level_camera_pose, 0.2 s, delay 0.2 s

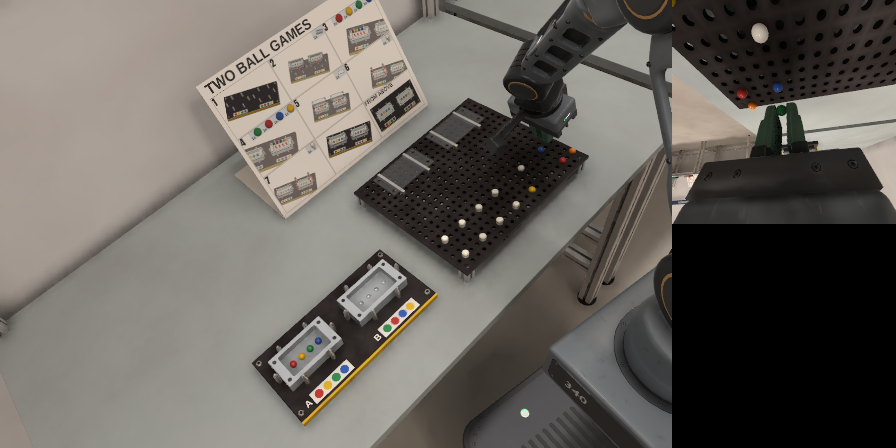R 255 702 704, 28 92 26, -67 -1 74, 10. Base. Camera 751, -15 78 60, 98 19 0
R564675426528592526433499574010 B500500500

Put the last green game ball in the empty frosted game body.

R545674411528593526433499574008
